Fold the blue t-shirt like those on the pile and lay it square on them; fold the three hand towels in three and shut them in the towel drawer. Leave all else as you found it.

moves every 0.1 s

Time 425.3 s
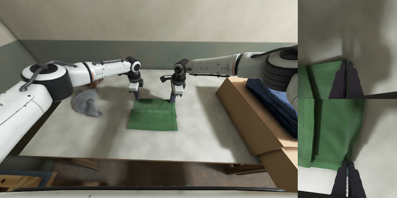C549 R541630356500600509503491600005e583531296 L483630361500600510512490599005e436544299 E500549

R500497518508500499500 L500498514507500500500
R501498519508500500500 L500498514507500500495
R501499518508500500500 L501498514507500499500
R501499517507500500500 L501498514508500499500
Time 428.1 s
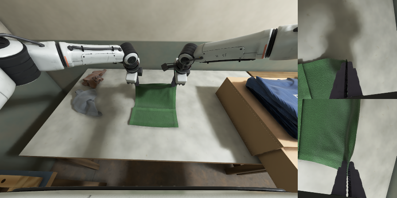C549 R541605368501591541503459591005e589515291 L483605370501591541511459590003e424528297 E500549

R500487488501500500500 L500488487500500500500
R500488487 L500488486501500500500
R500490486 L500489486
R499492488 L499492488e495490497
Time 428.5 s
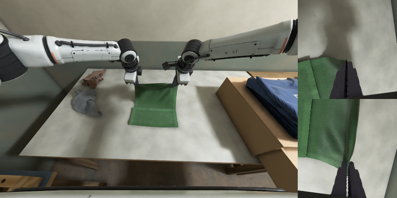C549 R541600362501591542503458591005e593511288 L483600364501591542512458590003e420524296 E500549

R500494491 L499495492
R500497495 L500498496
R500500499501500500500
L500500500
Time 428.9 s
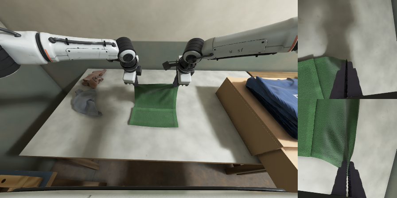C549 R541599360501591542503458591005e594510287 L483599362501591542512458590003e419522295 E500549

hold
hold
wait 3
R499500495 L500500496
R499500490499500500500 L499500491
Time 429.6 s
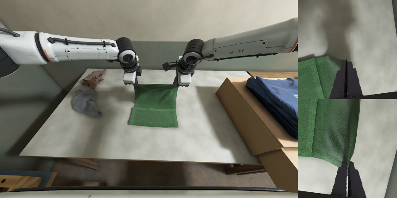C549 R541599359501591542503458591005e594509286 L483599361501591542512458590003e419522295 E500549

R499499486498500500500 L497500485499500500500
R498500482498500500500 L497500481498500500500
R498500481498500500500 L497500481497500500500
R499500481498501500500 L497500481
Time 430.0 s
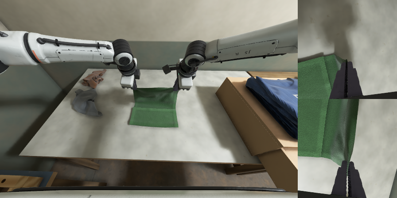C549 R540599351501592540503460592005e596508285 L482599353501592539512461591003e415521293 E500549

R499501481498500500500 L499501481498500500500
R499502481498500500500 L499501482498500500500
R500503482 L499503483e496495497
R500505483 L500505482
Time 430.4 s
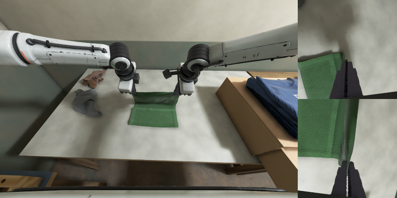C549 R540599342501593538503462593005e598507283 L481600344502593538512462592003e413520292 E500549

R500508482 L499508482
R499510482 L499509483
R499511484e507510501 L499511484
R500511484e508512501 L499512484
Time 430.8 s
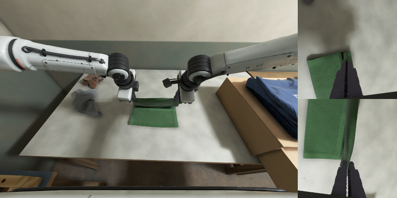C549 R539604335501593538503462593005e601509283 L481604337502593538512462592003e411521291 E500549

R500511485 L500512485
R499511486 L500511485e498511501
R499512486501500500500 L500512485501500501500e490533501
R500512486502500500500 L500513487502500500500e488551500
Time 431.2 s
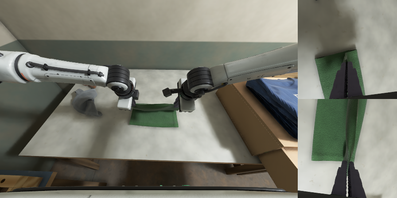C549 R539609328501592539503461592005e602511283 L481609330501592538512462592003e408528291 E500549

R500513487502500500500e501502502 L499513488502500500500e490550497
R499513488502500500500e503513503 L499513488503500500500e494543494
R500514488502500500500e506521504 L499514488503500500500e496540495
R500514489502500500500e504518503 L500514489502499500500e498535493
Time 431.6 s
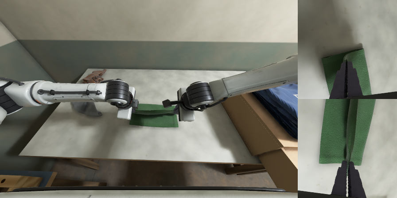C549 R539615323501591542503458591005e603517284 L480615325501591542512459590003e405548289 E500549

R499514490503500500500e499512504 L500514489502500500500e499531492
R500514490503500500500 L500514489503500500500e499530491
R500515489503500500500 L499515489503500500500e499528490
R500515490503500500500 L500515490504500500500e499526489
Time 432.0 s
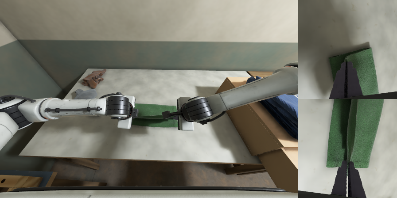C549 R539622318501589546503454589005e603522286 L480621320501589545511455589003e404562285 E500549

R500515491503500499500 L500515490504500500500e500525489
R499514491503500499500 L500514490504500500500e500523489
R500511493503500500500e499516503 L500512492503500500500e500518490
R500508496502500500500e503515500 L500509495502500500500e500511493
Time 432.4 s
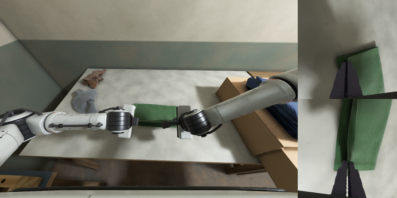C549 R539627315502587549503451587005e601528288 L480627316502587550511451586003e404571281 E500549

R500505498 Le500506496
R500502500501500500500
hold
hold
R500500500500500500517 L500500500500500500519
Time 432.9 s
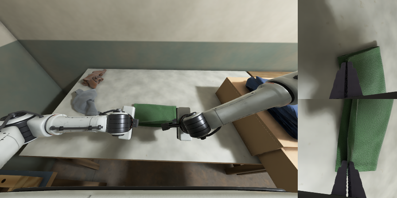C549 R538628315502587550503450586005e601531288 L480628316502587550511450586003e404573280 E500549

hold
R500499500
hold
hold
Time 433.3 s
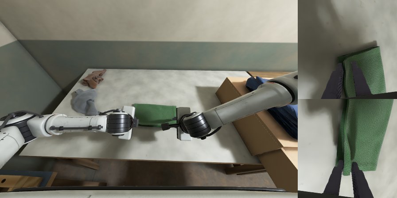C549 R538628315502586550503450586022e601531288 L480628316502587550511450586022e404573280 E500549

hold
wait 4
R500499495498500500504 L500499495499500500503
R500497491497500500511 L500497491497500500511e501505498
R500494491495500500500 L499494490494500500500
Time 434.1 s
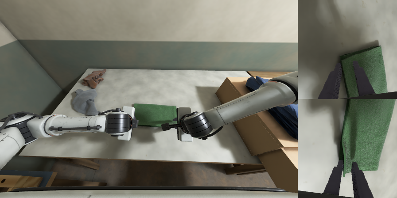C549 R538627312502588547503453588023e602530288 L480627313502588547511453588033e404574279 E500549

R501493492492500500524 L500493492492500500516
R501492495489500500500 L500491497490500501500
R500490499488500500506 L500490502488500501506
R499491500490500501500 L500492505489500501500
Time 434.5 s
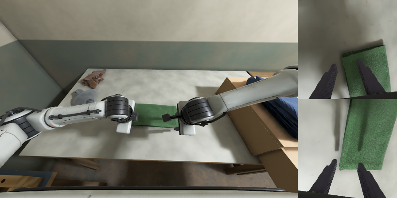C549 R539623311501595533503467594052e604524286 L480623313501595532512468594052e406571282 E500549

R499494500493500501500 L500494505493500500500
R500497500496500500500 L501496503496500500500
hold
hold
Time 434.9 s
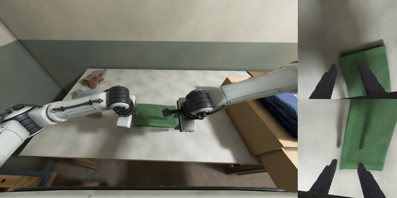C549 R538622310501596528503472596052e604522285 L480622314501596527512473596052e407570283 E500549

hold
R500502502499500500500 L500502502
R500504503498500500500 L501505504498500500500
R500507505497500500500 L503507505496500500500
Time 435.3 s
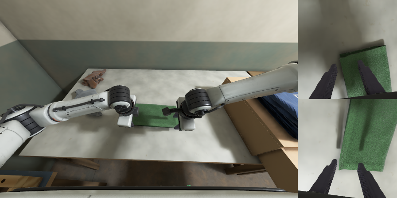C549 R538623311501597526503474597052e604523285 L481623315500597525512475596052e408570283 E500549

R500509505496500500500e496501503 L504508506496500500500
R500510505495500500500 L503510506496500500500
R500510504495500501500 L502511505495500500500
R500511503496500501500 L502510503496500500500
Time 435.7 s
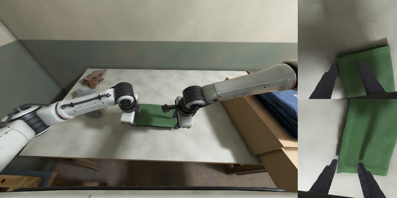C549 R539627313500598518503482598052e603524286 L482627317500598518512482598052e410571284 E500549

R501511502496500500500 L501510502497500500500
R500511500 L500512501498500500500
R500511500 L500512500
R500509500 L500509500
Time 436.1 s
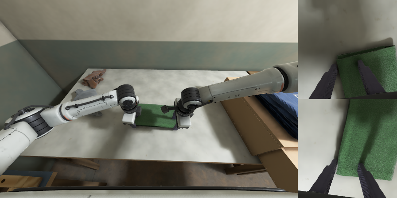C549 R539632314500599515503485599052e601527288 L482632317500599516512484598052e411573284 E500549

R500507500500500500497 L500506500500500499497
L500504500
hold
hold
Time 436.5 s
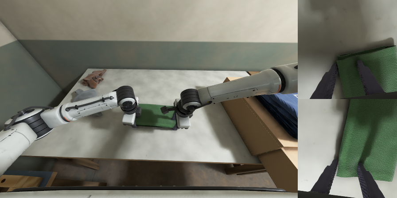C549 R538633314501599516503484599049e601528288 L482633318501599516511484598049e411574283 E500549

hold
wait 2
R500502500500500500495 L500501500499500501496
R500502501500500500490 L500501501499500501490
L500502501
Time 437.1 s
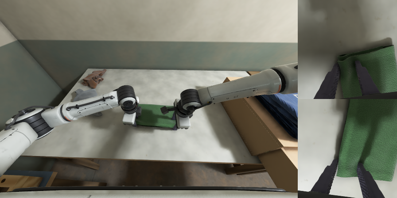C549 R538633315501599517503483599040e601528288 L482633318500599516512484598039e411573284 E500549

R500502501499500500494 L500502501500500500495
R501502501 L500501502
R501502501499500500494 L499502501499500500494e499497501
R501502502 L499502502
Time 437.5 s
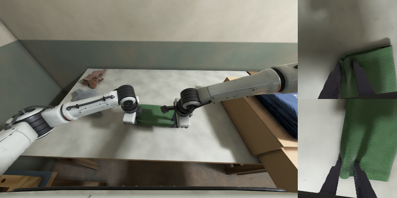C549 R538633315500599516503484599030e601528288 L482633319501599516511484598029e411573284 E500549

R501503502499500500494 L499502502499500500495
hold
R501503501499500500495 L499502502500500501494
R501503502
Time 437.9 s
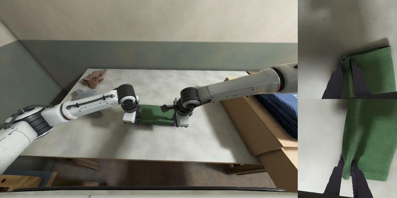C549 R538633316500599516503484599020e601528288 L482633320501599516512484598020e411573284 E500549

R501503501499500500494 L499502502499500500494
R501503502 L499502503
R501503502500500499492 L499503503500500500494
R501503502 L499503503
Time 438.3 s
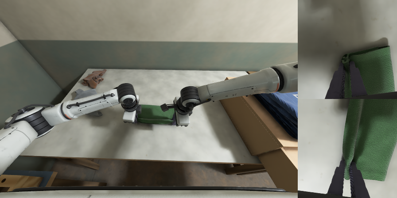C549 R538633317500599516503484599013e601528289 L482633321501599516512484598012e411572284 E500549

R501504502499500500500 L499503503500500501494
R501504502 L499503503
R501504503499500500494 L499504503499500501495
L499503503500500500495
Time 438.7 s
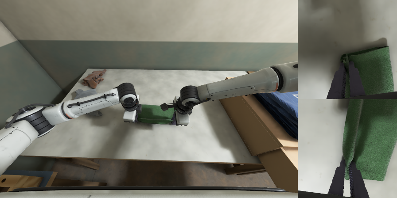C549 R538633318500599516503484599012e601528289 L483633321501599516512484598009e412572285 E500549

R501504503500500499494 L499504503
R501504502500500499494 L498504503
R501504502500500500495
hold
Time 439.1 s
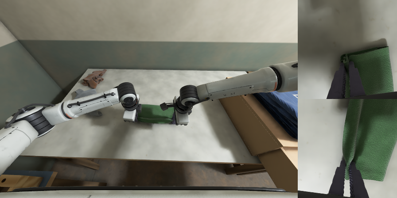C549 R538633318501599516503484599011e600528289 L483633322501599516512484598009e412572285 E500549

hold
hold
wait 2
R502499501 L498499502
R502493503 L498493503
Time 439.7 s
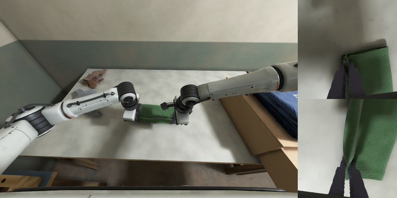C549 R539632318500599516503484599010e601528288 L482632322501599516512484598008e412572285 E500549

R502486505 L498486504
R502480506 L498480505
R502478507501500500500e502485496 L498477507
R502479510502500499500 L499478509501500501500
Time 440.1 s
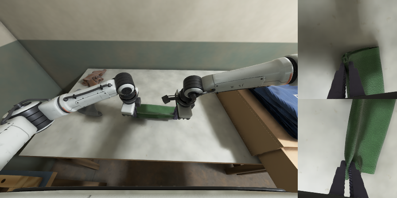C549 R539623321500599517503483599010e602523287 L482623324501599516512484598008e412569286 E500549

R501479512502500499500 L499479511502500501500
R501479513 L499480513502500500500
R501479513502500500500 L499479513502500500500e502488506
R502480512502500499500 L500479511502499501500e503486507
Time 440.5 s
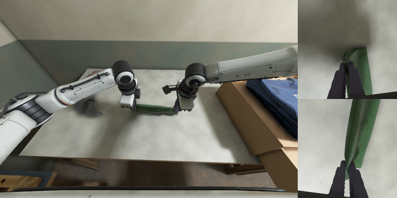C549 R539614326500598519503481598010e603519285 L482613330501598519512481597008e413564289 E500549

R502479510502500499500 L500479510503499501500
R501478509503500499500 L499479508503500501500
R501477508 L499478507
R501478507502500500500 L499477507502500500500
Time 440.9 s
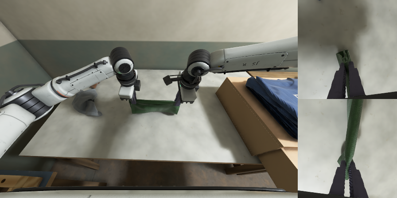C549 R539604330501597522503478597010e603515284 L482604333501598522512478597008e414559291 E500549

R501477507503500500500 L499477505503500500500
R501477506 L499476505503500500500
R501476505502501499500 L499477504503500501500
R501477505503501499500e499487495 L500478504503500501500
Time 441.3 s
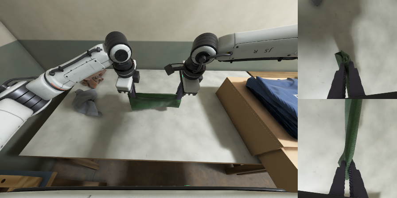C549 R539593333501597526503474597010e604511282 L482593335501597526512474596008e415554293 E500549

R501482504 L500481502e499485503
R501487502 L499486501e497485502
R501493501501500500500 L499493501
hold
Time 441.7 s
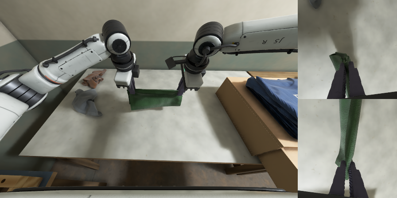C549 R540588333501596527503473596010e604508280 L482588335501596527512473596008e415549294 E500549

hold
hold
hold
hold
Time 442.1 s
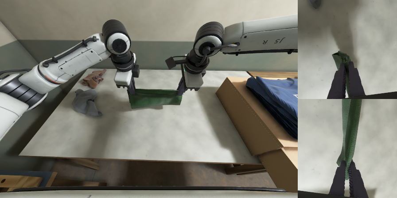C549 R540588333501596527503473596010e604508280 L482588335501596527512473596008e415549294 E500549

hold
hold
hold
hold
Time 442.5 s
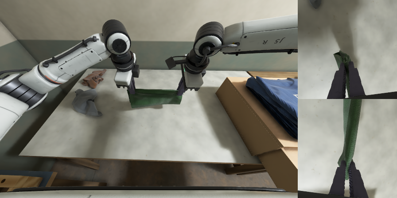C549 R540588333501596527503473596010e604508280 L482588335501596527512473596008e415549294 E500549

hold
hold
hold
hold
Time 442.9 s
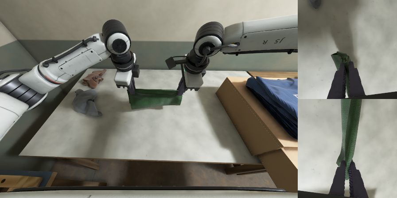C549 R540588333501596527503473596010e604508280 L482588335501596527512473596008e415549294 E500549

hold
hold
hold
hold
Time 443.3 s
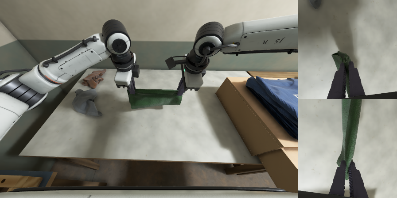C549 R540588333501596527503473596010e604508280 L482588335501596527512473596008e415549294 E500549

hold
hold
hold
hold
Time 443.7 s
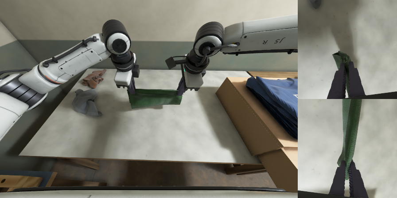C549 R540588333501596527503473596010e604508280 L482588335501596527512473596008e415549294 E500549

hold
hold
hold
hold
